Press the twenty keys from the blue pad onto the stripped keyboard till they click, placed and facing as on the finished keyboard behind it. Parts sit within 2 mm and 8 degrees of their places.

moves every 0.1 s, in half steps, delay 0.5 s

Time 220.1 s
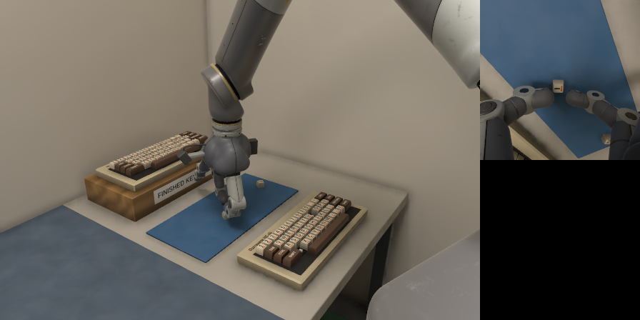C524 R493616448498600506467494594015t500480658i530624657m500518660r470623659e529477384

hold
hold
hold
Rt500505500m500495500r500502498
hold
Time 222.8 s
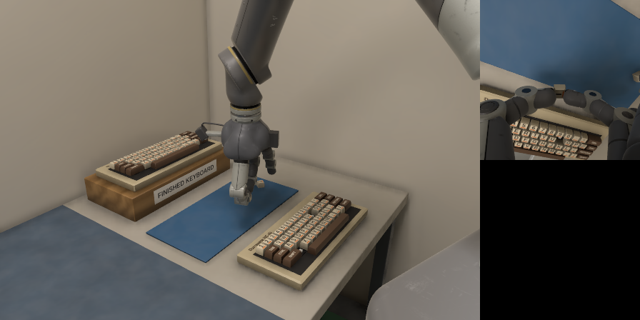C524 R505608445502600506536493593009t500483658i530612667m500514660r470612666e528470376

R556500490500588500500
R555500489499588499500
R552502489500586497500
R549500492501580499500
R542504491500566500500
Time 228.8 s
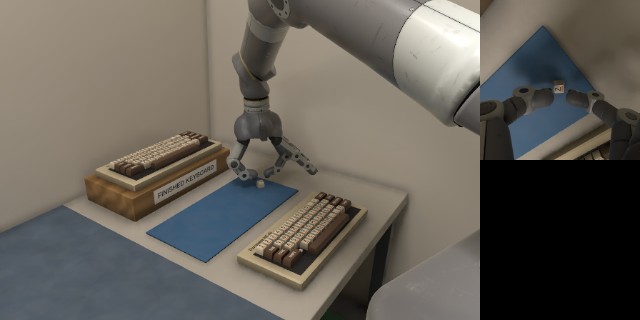C524 R513616484507600501598493518015t500480658i530625657m500518660r470624657e522502397

hold
hold
hold
Rt500504500m500496500
Rt500505500m500495500
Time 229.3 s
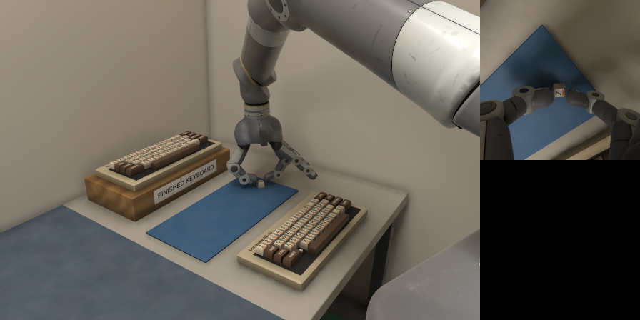C524 R513620484506600501598494517015t500480658i530625657m500518660r470624657e522503397

hold
Rt500504500m500495500
Rt500500499i500498501m500497498r500499501
Ri500495504r500494505
Ri500493506r500493506
R500496500t500501499r500492506
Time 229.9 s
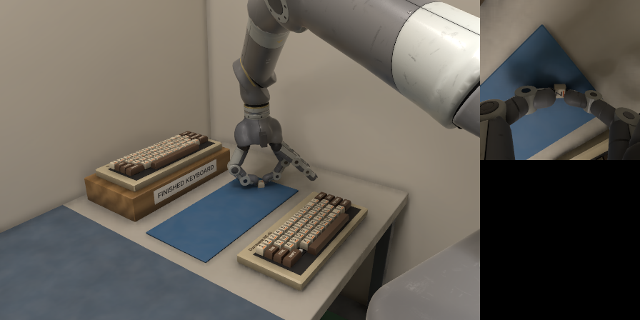C524 R513620484506600501598494517009t500483658i530625657m500515660r470624657e522503397

R500492500i500494505m500498499r500493505
R500488500t500502499i500494504r500495504
R501486499
R500482500
R500478497
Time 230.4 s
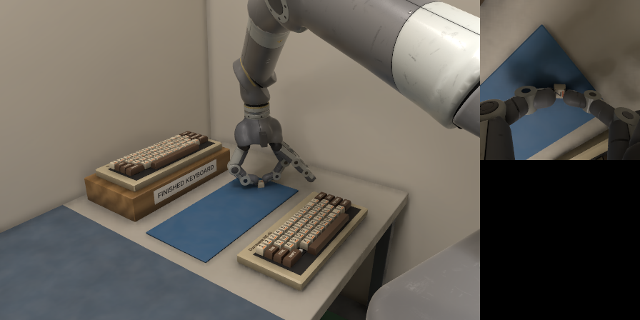C524 R513620484506600501598494517009t500482658i530620661m500514660r470619662e522503397

R504462482500506500500
R508450460500512500500
R513462429500522500500
R518486403499530499500
R520498386499536499500
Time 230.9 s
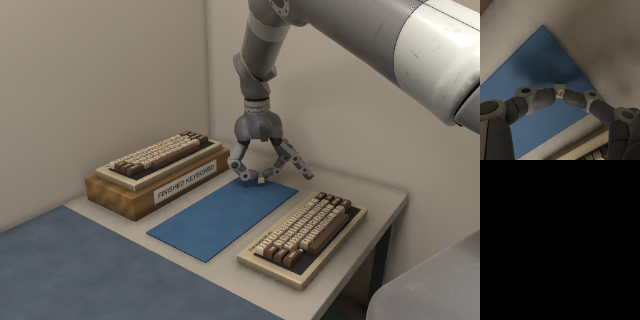C524 R513616484506600502598494517009t500482658i530613666m500514660r470613666e522501397

R523500378499538499500
R524500374499540499500
R523500375499540499500
R523500375497538497500
R524500376497538497500
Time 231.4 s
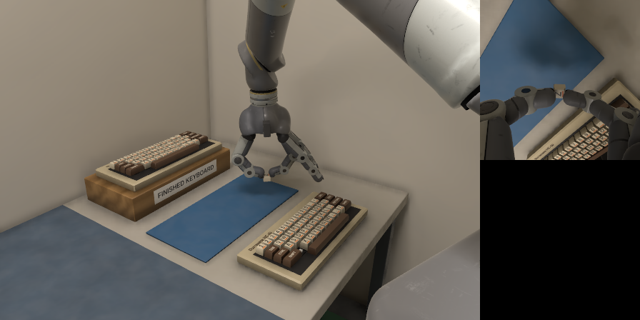C524 R516608466506600501600494498009t500482658i530613666m500514660r470613666e520486386

R522500385499536499500
R519502396499534499500
R515508420497526497500
R510514449499516499500
R504510476
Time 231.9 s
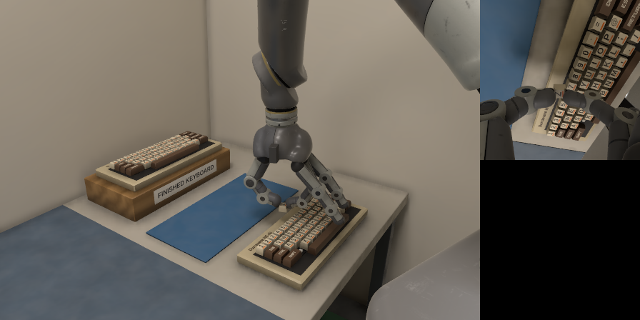C524 R523608431506600498592494461009t500482658i530613666m500514660r470613666e518470365

R501504493497502500500
hold
R500500503
R501502501
R503512500
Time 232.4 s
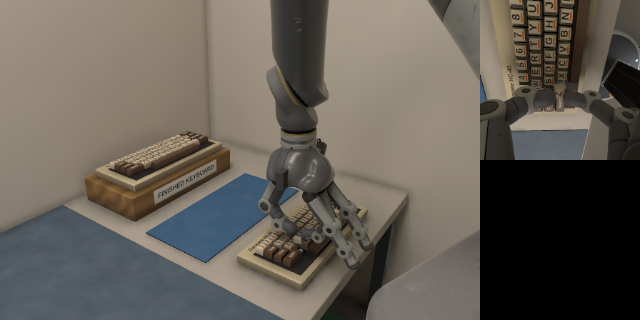C524 R527610409506600497580493440009t500482658i530613666m500514660r470613666e519463352

R506522500
R503520500
R500512500
hold
hold
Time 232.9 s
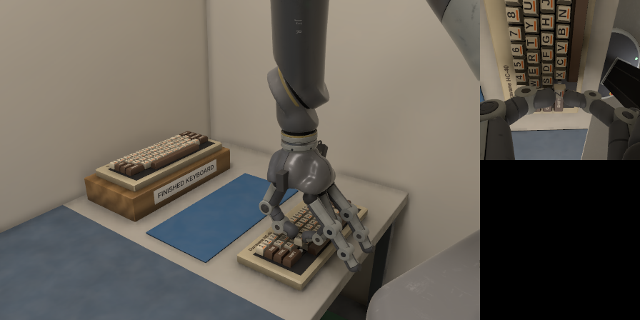C524 R527611409506600496580493440009t500482658i530613666m500514660r470613666e518463352

Ri500499501m500498500
Rt500501500i500500501m500499500
Rt500499500i500500499m500501500
R501496499500500500500i500500499
R503492497501500501500i500500499
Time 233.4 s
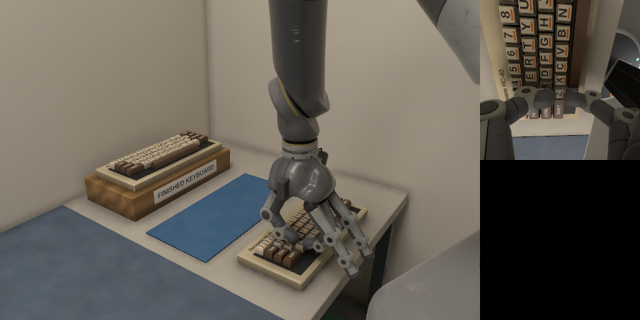C524 R528614409506600496580493440009t500483657i530613666m500515660r470613666e517465355

Ri500504497r500503498
Ri500507496r500507494
Rt500500501i500509494r500509493
Ri500507494r500508494
Rt500504501i500505495m500496500r500506495
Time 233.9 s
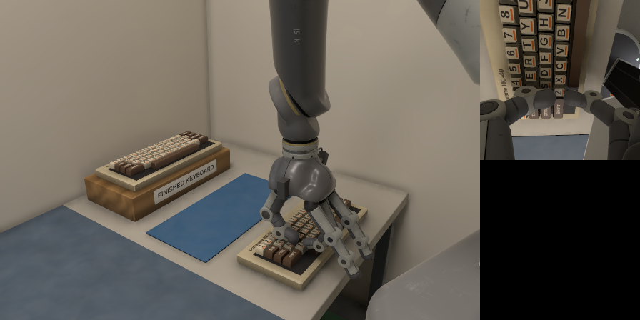C524 R528613409505600496580493440010t500482657i530612666m500515660r470613666e518465355

Rt500505500m500495500
Rt500505500m500495500
Rt500504500m500495500
Rt500504500m500495500
Rt500504500
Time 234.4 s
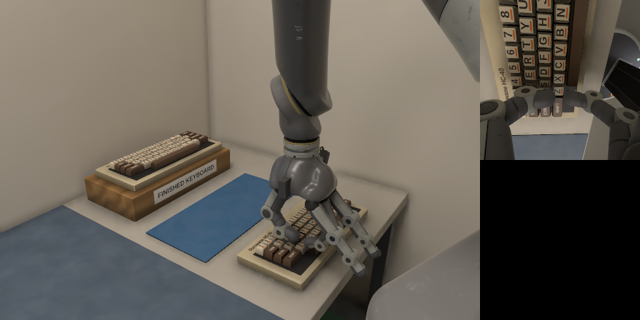C524 R528613409505600496580494440011t500482658i530621660m500516660r470623659e518464354

Rt500500499i500500501m500499499
R500508500t500500499i500498502m500498499r500499500e503502511
R500520500t500500499i500497503r500499501
R501528501i500496503
R501536501r500501499
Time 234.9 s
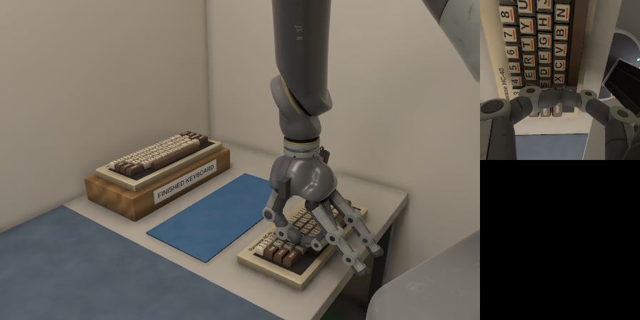C524 R528613409505600496580494440000t500488658i530624657m500509661r470624658e518464354

R503536500
Ri500500501
R501532499r500499501
hold
R501526499m500497504r500498501
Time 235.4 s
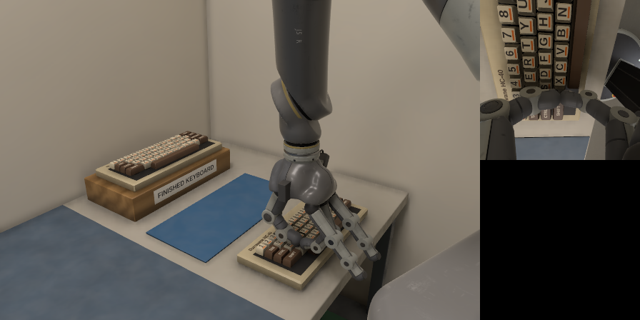C524 R528615409504600497580495440000t500489655i530621660m500509658r470622660e518464356

R501494499t500485517i500500499m500513516r500499500
R503458500t500452528i500502498m500550526r500503497
R510438501t500423520i500504496m500575520r500505496
R520438502t500426507m500562506
R536442512t500453495m500538495
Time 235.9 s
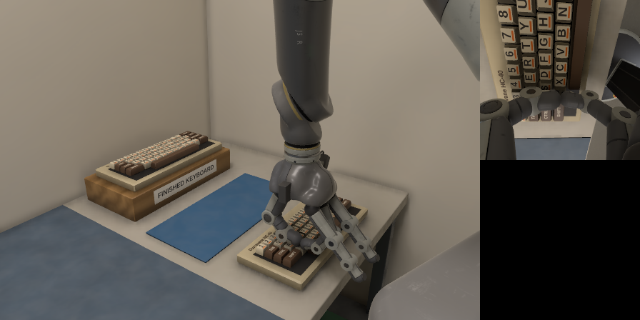C524 R528615409504600497580495440000t500489653i530621660m500510657r470621660e519464357

R553442517t500480494
R568446518t500495498
R575452520
R571460521
R561470517
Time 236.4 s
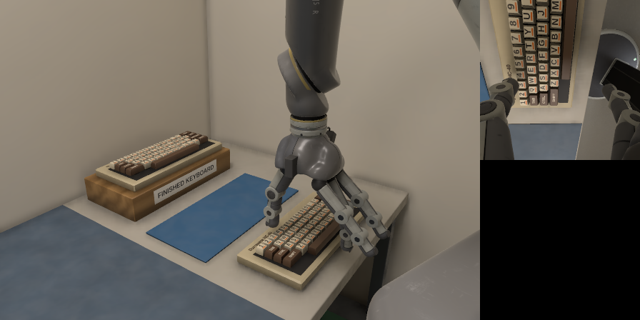C524 R531602410505600497580494440139t500417680i530624657m500580681r470625657e524458350

R536484509
hold
hold
hold
hold
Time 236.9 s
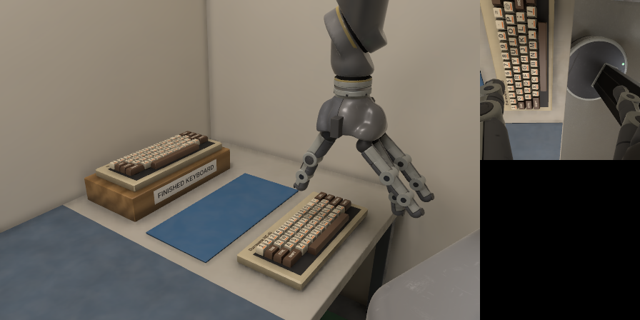C524 R549589415504600496580494440153t500407676i530624657m500590678r470625657e536451347

hold
hold
R500500500
hold
hold
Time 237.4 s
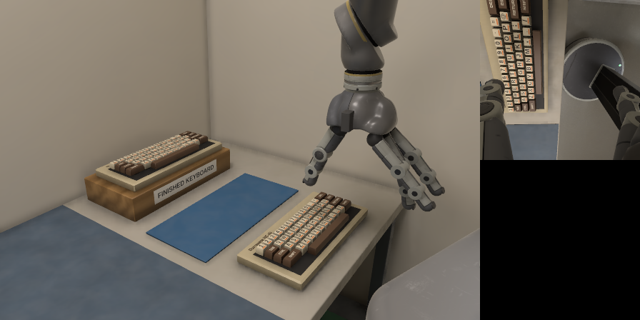C524 R552588416505600496580494440153t500407676i530624657m500590678r470625657e538450348

hold
hold
hold
hold
hold
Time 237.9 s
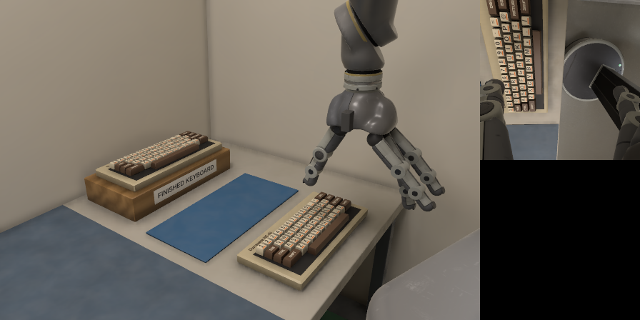C524 R552588416505600496580494440153t500407676i530624657m500590678r470625657e538450348

hold
hold
hold
hold
hold
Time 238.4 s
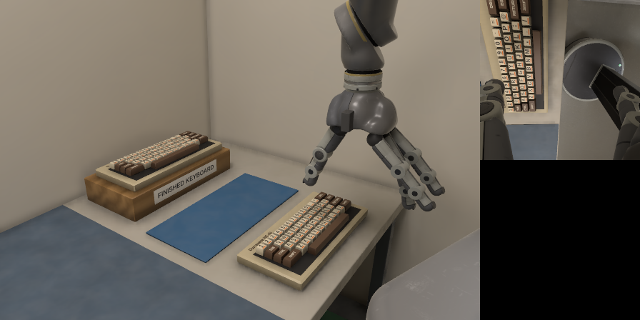C524 R552588416505600496580494440153t500407676i530624657m500590678r470625657e538450348

done
